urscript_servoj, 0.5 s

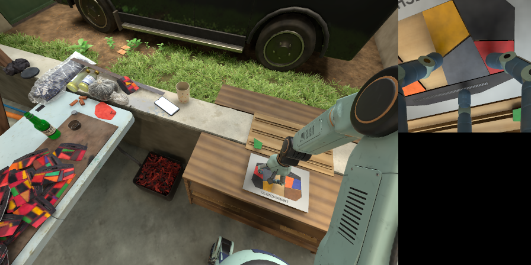R joints -7 45 117 -3 12 -36, 409 51 44, 1 0 -100, 70 72 1, 59, tips 0 -38 147, 32 19 147, -32 18 147. Torso joints 307. Base. Camera 33 239 808, 49 22 -84, 42 -91 0
servoj([-0.1174, 0.7904, 2.0451, -0.0483, 0.2057, -0.6331])
rq_move(149)
set_thumb([0.000, -0.038, 0.147])
set_index([0.032, 0.019, 0.147])
set_middle([-0.032, 0.018, 0.147])
set_torso([0.307])
set_base([0.000, 0.000, 0.0000])

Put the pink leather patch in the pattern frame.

servoj([-0.0333, 0.7944, 1.8426, -0.0019, 0.4035, -0.7703])
rq_move(142)
set_thumb([0.000, -0.039, 0.147])
set_index([0.034, 0.020, 0.147])
set_middle([-0.035, 0.020, 0.147])
